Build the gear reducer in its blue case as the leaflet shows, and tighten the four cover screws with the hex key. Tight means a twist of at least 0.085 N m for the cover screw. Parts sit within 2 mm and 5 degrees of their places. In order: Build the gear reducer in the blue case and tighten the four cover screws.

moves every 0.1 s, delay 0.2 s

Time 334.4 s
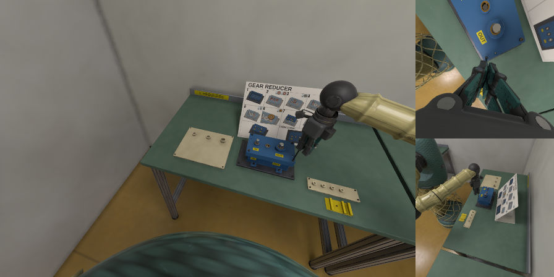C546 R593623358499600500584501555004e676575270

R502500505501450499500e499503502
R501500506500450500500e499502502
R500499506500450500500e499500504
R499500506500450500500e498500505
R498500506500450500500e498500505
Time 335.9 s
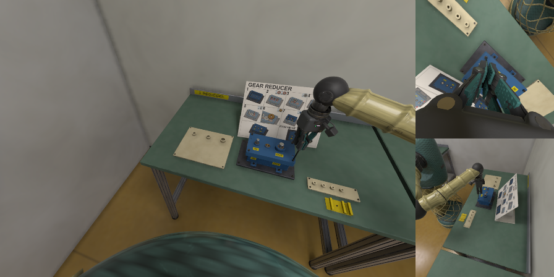C546 R590624365499600500401499486004e673576276

R505501499500549500500e502501496
R505501498500552500500e502500495
R505501497500552500500e503502493
R504500496500552500500
R503500495500552500500
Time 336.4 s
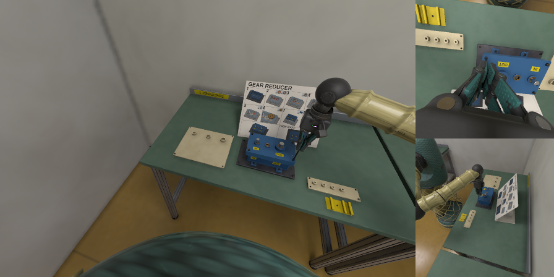C546 R593625364499600501417499555004e674576274

R502500494500552500500e502499495
R501500494500552500500e501502496
R499500494500551500500e501502497
R498500494500550501500e502499495
R497500494500550501500e502498496
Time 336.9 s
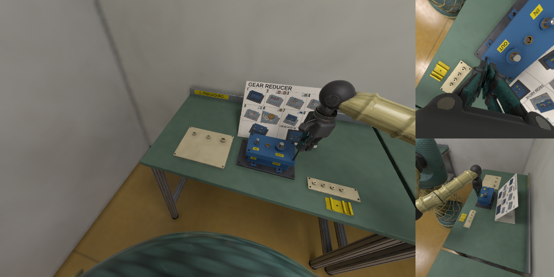C546 R594625361500600501499499600004e675576271

R496500495500550501500e500499498
R495499495500549501500e500500498
R494499496500550501500e499501501
R494499497500550501500e499499502
R493500498500549501500e499501501
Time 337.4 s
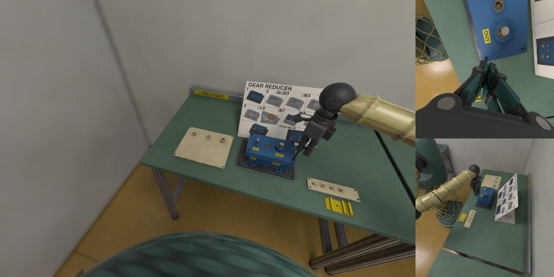C546 R593625358500600501580500561004e676576269

R493500500500549501500e498500504
R493500500500549501500e498499504
R493500502500550501500e498498505
R493500502500550500500e499499505
R494500504500550500500e498500505
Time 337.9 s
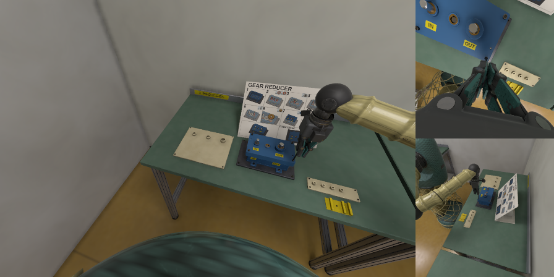C546 R590625357500600500596501472004e675575271

R495500505501551501500e498501505
R496500505501552501500e498501505
R497500506501552501500e498500504
R498499506500552501500e498500504
R499500506500551500500e498500504
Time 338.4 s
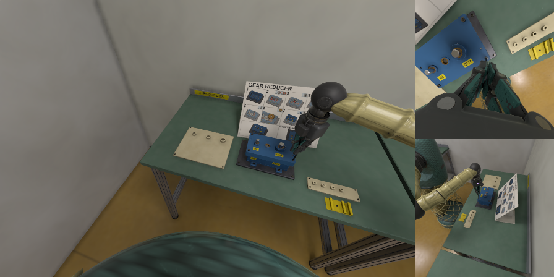C546 R588625360500600500533501406004e674575274

R500500506501551500500e499500503
R500500504501539500500
R500499502500518500500
hold
hold
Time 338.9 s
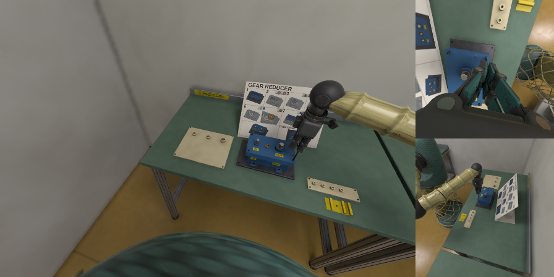C546 R588625363500600501453500412004e673575276

hold
R499496500501502500500
R499493500500500500500
R498493498500481500500
R497497495500459500500e501500498
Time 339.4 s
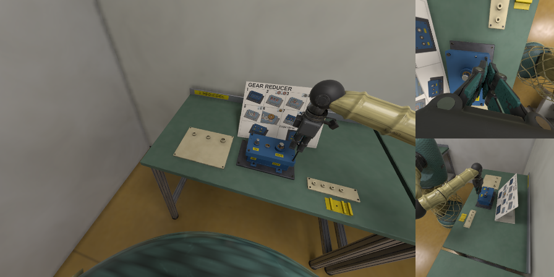C546 R588625363499600501451500413004e673574276

R499499494500450500500e502502496
R500500494500448500500e502503496
R501500494500449500500e502501495
R501500494500449500500e503502494
R503499494500450500500e503502494
